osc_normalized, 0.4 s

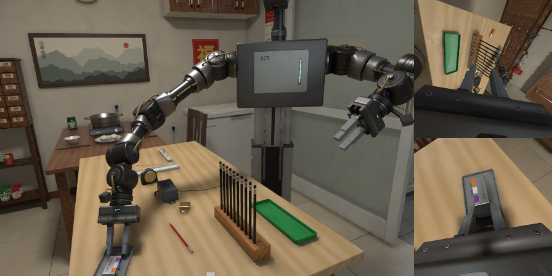R 677 -511 822, 64 10 -77, 16 -99 0, 31. L 533 113 1094, 28 -71 -65, 36 -54 76, 30. Base. Camera 1270 -166 1309, -96 -12 -26, -12 99 -4

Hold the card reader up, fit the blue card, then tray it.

[0.000, 0.000, 0.000, 0.000, 0.000, 0.000, 0.26, 0.000, 0.000, 0.000, 0.000, 0.000, 0.000, 0.45, 0.000, 0.000, 0.000]
